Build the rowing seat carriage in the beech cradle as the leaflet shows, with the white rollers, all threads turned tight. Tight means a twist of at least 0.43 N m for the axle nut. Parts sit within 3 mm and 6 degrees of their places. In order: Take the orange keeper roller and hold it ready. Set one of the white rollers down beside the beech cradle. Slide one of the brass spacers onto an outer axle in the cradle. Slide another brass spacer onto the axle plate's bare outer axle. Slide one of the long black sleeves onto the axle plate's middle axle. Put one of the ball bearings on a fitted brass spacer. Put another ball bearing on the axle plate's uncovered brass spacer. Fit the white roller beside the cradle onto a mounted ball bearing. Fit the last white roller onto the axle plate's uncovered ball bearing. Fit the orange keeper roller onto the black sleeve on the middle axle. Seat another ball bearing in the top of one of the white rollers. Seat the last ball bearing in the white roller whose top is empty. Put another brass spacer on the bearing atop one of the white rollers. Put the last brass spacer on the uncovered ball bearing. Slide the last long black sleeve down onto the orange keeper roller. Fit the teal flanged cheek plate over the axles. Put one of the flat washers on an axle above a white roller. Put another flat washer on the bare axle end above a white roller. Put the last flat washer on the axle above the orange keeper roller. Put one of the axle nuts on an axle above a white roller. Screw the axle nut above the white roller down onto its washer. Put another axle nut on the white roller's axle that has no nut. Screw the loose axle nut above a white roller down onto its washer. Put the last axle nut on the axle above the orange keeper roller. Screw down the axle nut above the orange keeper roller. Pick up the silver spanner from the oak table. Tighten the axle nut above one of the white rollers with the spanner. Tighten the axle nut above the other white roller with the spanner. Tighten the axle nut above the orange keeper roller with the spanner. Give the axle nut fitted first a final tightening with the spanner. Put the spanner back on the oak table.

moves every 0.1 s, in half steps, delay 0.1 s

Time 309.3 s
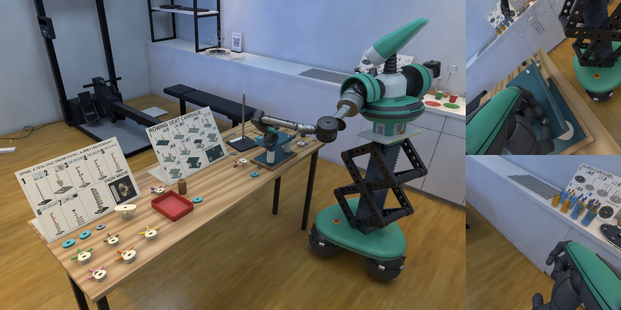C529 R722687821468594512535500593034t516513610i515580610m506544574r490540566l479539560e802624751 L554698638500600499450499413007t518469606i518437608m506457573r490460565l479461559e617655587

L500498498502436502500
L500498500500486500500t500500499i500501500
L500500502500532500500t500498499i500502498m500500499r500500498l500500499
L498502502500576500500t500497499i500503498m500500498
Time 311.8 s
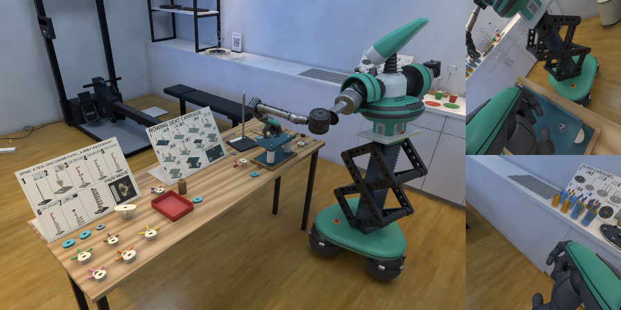C529 R722687821468594512536500593034t516513610i515580610m506544574r490540566l479539560e802624751 L557688646499600499410499457010t517471606i518435608m506457575r490460566l479461559e603645595

L554498612502424500500e531528479
L564482598502422500500
L573468583502422500500
L577458573502422500500
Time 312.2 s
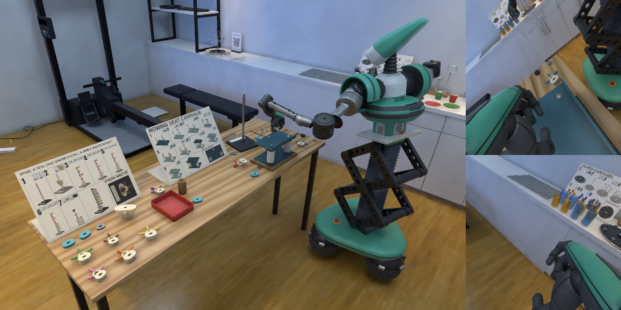C529 R722687821468594512536500593034t516513610i515580610m506544574r490540566l479539560e802624751 L569687668500600498444498417011t517471606i518435608m507457575r490460566l479461559e610650590

L573460571502422502500
L547482584502424502500
L516512600502426500500e472474511
L482540609502434500500
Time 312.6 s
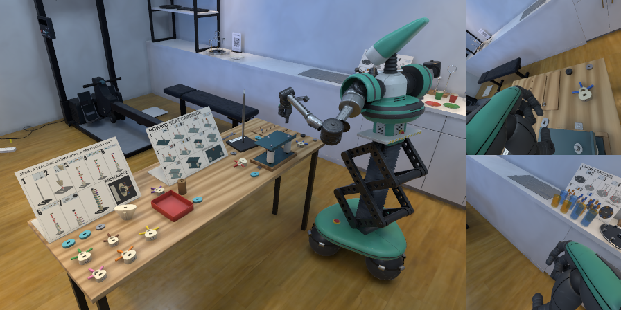C529 R722687821468594512536500593034t516513610i515580610m506544574r490540566l479539560e802624751 L581681684499600498495498400011t517471606i518435608m507457575r490460566l479461559e612650589

L462560609502444502500
L450568608502448502500
L450570608502448502500
L448570608502448504500
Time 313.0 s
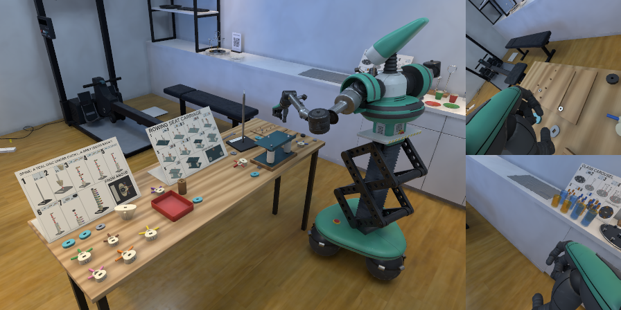C529 R722687821468594512536500593034t516513610i515580610m506544574r490540566l479539560e802624751 L573693706501600498535498406011t517471606i518435608m507457575r490460566l479461559e594637604

L446570604502448504500e426382659
Re502504498 L446568604502448504500e448404682
Re502504498 L448570606500448504500e475434699
L450568608500448504500e503460706
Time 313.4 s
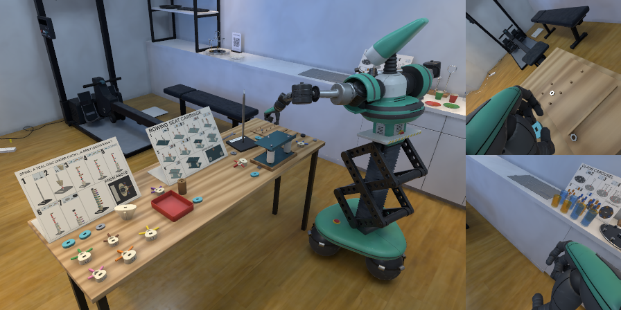C529 R722687821468594512535500593034t516513610i515580610m506544574r490540566l479539560e802625751 L563707728501600499566498425011t517472606i518435608m507457575r490460566l479461559e583617640

L452562600502452504500e523492685
L467558575502464504500
L480552543502478504500e523528587
L487532518e516514549
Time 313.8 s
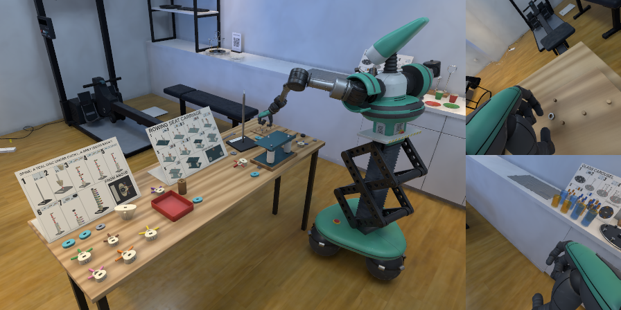C529 R722688821468594512536500593034t516513610i515580610m506544574r490540566l479539560e802624751 L556720746501600499585498447011t517471606i518435608m507457575r490460566l479461559e587618669

L492510506e507504520
hold
hold
hold
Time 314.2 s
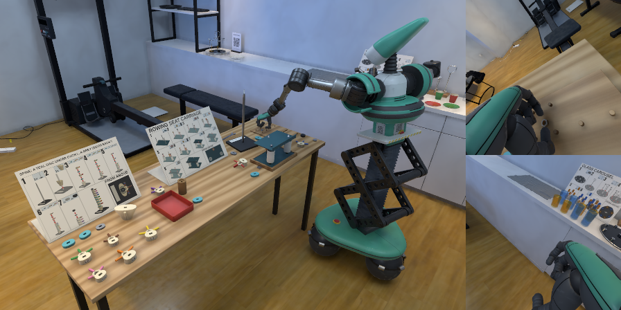C529 R722687821468594512536500593034t516513610i515580610m506544574r490540566l479539560e802624751 L555723747500600500586500449011t517472606i518435608m507457575r490460566l479461559e588619671

hold
L496502498
L492506498
L490508496
L490510496
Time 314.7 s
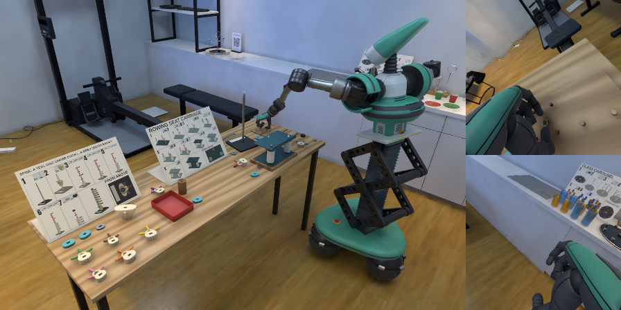C529 R722687821468594512536500593034t516513610i515580610m506544574r490540566l479539560e802624751 L553724747500600500586500449011t517472606i518435608m507457575r490460566l479461559e588620672

L492512498
L496514500
L500514500
hold
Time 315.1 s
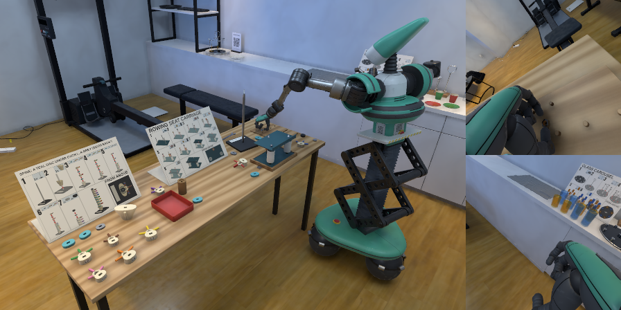C529 R722687821468594512536500593034t516513610i515580610m506544574r490540566l479539560e802624751 L552727747500600500586500449011t517472606i518435608m507457575r490460566l479461559e590620675

L498504498
hold
L500502500t500495500i500505500
hold
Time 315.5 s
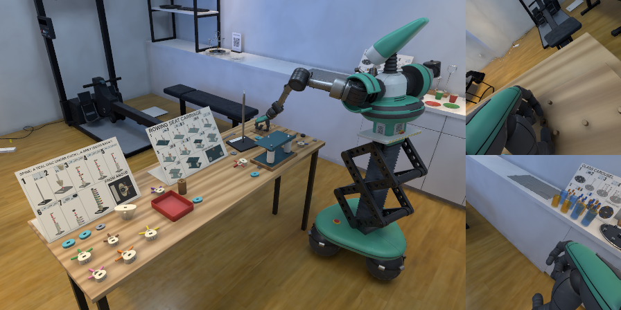C529 R722687821468594512536500593034t516513610i515580610m506544574r490540566l479539560e802624751 L552728747500600500586500449010t517471606i518435608m507457575r490460566l479461559e590619676

hold
Li501505500
hold
Lt501501500i500500501
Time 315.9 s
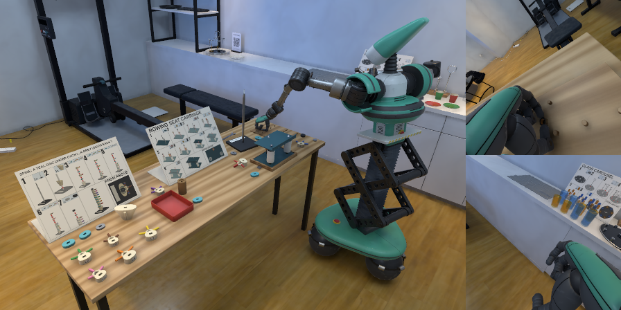C529 R722687821468594512536500593034t516513610i515580610m506544574r490540566l479539560e802624751 L552728747500600500586500449003t517467607i518440608m507457575r490460566l479461559e590619676

Lt501500499i500501499m500500499r500500499
Lt501499498m500500497r500500497l500500497
Lt500497498i500503499
Lt500497499m500500497r500500497
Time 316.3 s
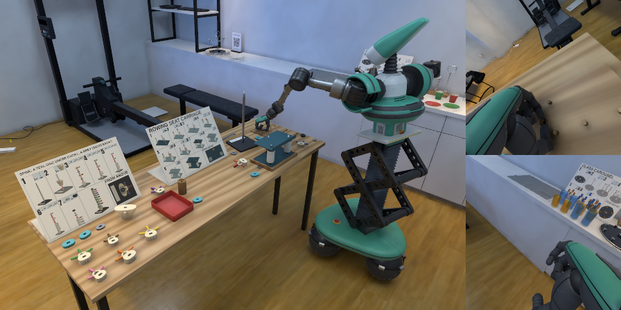C529 R722687821468594512535500593034t516513610i515580610m506544574r490540566l479539560e802624751 L552728747500600500586500449003t518467606i518441607m507457573r490460564l479461558e590619676

Lm500500497r500500497l500500498
Lm500500497l500499498
Li500503499m500500497r500499497
L500496498m500500497l500499498e506488510
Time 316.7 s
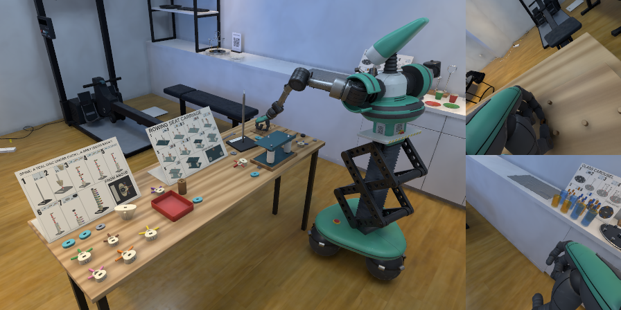C529 R722687821468594512536500593034t516513610i515580610m506544574r490540566l479539560e802624751 L552728747500600500586500449002t518466606i518442607m507457569r490460561l478460555e590619676

L500484498t500498499m500499498e502484502
L502468498500502500500e493480480
L504450490500508500500e487470462
L509436470500522500500e482452435
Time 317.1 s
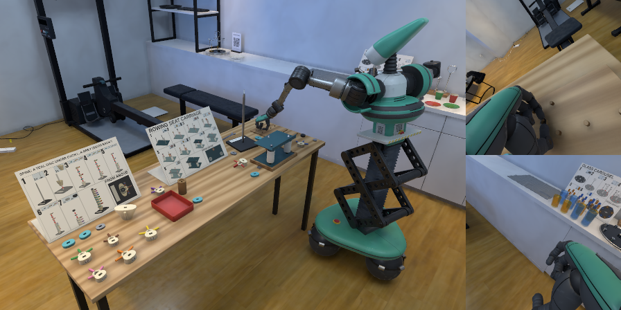C529 R722687821468594512535500593034t516513610i515580610m506544574r490540566l479539560e802624751 L552723746500600500586500448002t518466606i518442607m507456567r491459559l478459553e590615673

Re500502500 L518424443500540500500e480436403
L531416421500554498500
L541414406500558498500
L548418398500552498500e524416385
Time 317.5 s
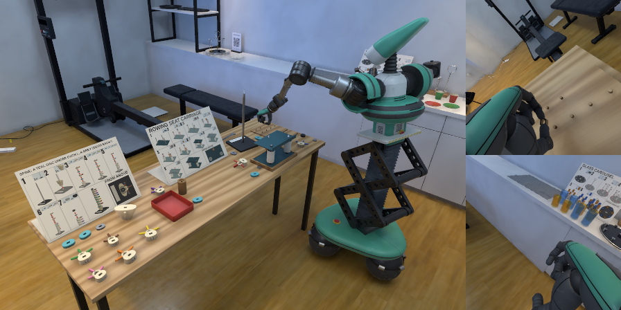C529 R722687821468594512535500593034t516513610i515580610m506544574r490540566l479539560e802624751 L557707734499600500567501426002t518466606i518442608m507456567r491459559l478459553e587601650

L552424394500540498500e545404408
L554434388498532498500
L552442382498530498500
L545462372498534498500
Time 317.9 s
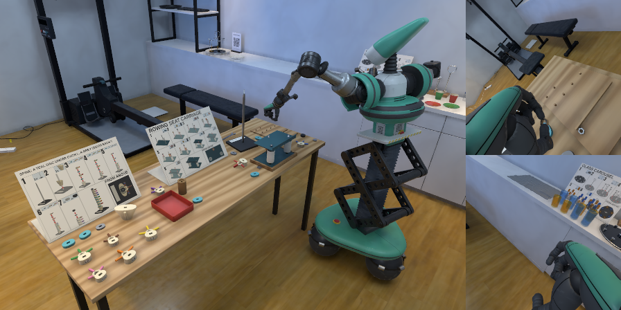C529 R722687821468594512535500593034t516513610i515580610m506544574r490540566l479539560e802624751 L566694715499600501546501411002t518466606i518442608m507456567r491459559l478459553e594588634

L537480365498542498500
L529500363498554498500e551458476
L521516363496562498500e527486473
L518524377496558498500e507502480
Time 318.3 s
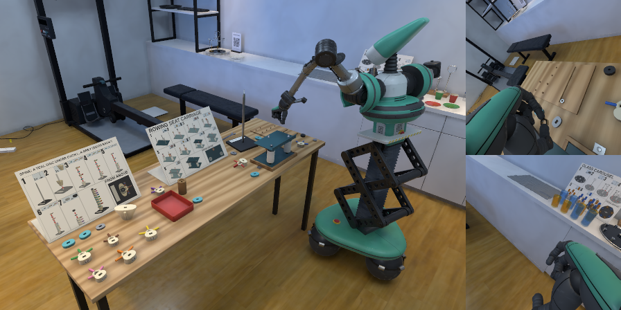C529 R722688821468594512535500593034t516513610i515580610m506544574r490540566l479539560e802625751 L575690686499600502512502401002t518466606i518442608m507456567r491459559l478459553e608575623

L510520402496546498500
L506512436498532498500
L503506468
hold
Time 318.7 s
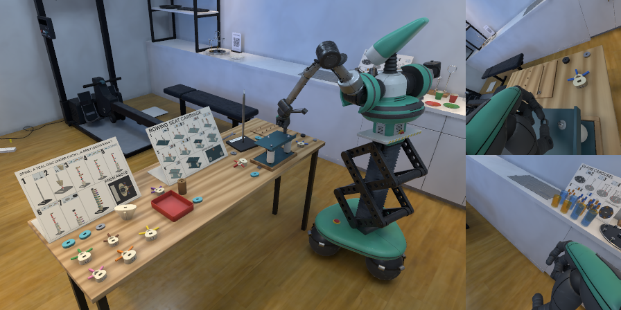C529 R722687821468594512535500593034t516513610i515580610m506544574r490540566l479539560e802625751 L577693668500600501483501401002t518466606i518442608m507456567r491459559l478459553e608576621

hold
L498500500498500500500
hold
hold
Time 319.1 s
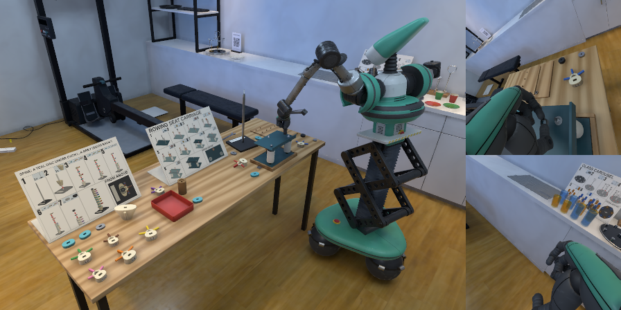C529 R722687821468594512536500593034t516513610i515580610m506544574r490540566l479539560e802625751 L577693668500600500483500401002t518466606i518442608m507456567r491459559l478459553e608576622

L508500500490500498500e503492514
L516500499480500497500e505484528
L520500499476500495500e507482538
L520500499476500495500e505484538
